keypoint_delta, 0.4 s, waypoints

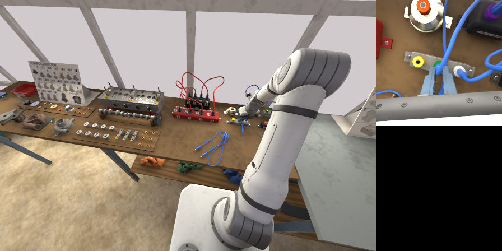R 355 614 571, -4 97 26, 99 0 15, 11. Base. Head 10 50. Camera 672, 0 77 64, 100 0 0

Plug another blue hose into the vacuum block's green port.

R500498500488499500512499504 B500500500 E500500
